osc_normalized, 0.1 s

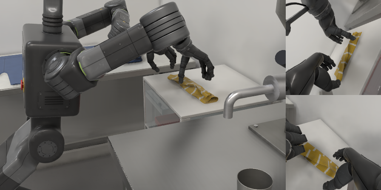R 509 -113 283, -3 0 -100, 99 12 -3, 86, tips 15 -4 124, 21 98 126, 4 97 125, -13 97 122, -28 98 106. L 452 21 288, 41 18 -90, -85 42 -30, 43, tips 15 -18 125, 21 -75 125, 4 -75 126, -12 -76 122, -28 -78 109. Base. Camera -33 -1168 749, 29 87 -41, 94 -33 -3

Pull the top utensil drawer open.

[0.005, 0.017, 0.000, 0.006, 0.001, 0.007, -0.80, 0.000, 0.000, 0.000, 0.000, 0.000, 0.000, 0.000, 0.000, 0.000, 0.000, 0.000, 0.000, 0.000, 0.000, 0.000, -0.057, -0.011, -0.001, 0.163, -0.008, -0.124, 0.12, 0.000, 0.000, 0.000, 0.000, 0.000, 0.000, 0.000, 0.000, 0.000, 0.000, 0.000, 0.000, 0.000, 0.000, 0.000, 0.000, 0.000, 0.000]
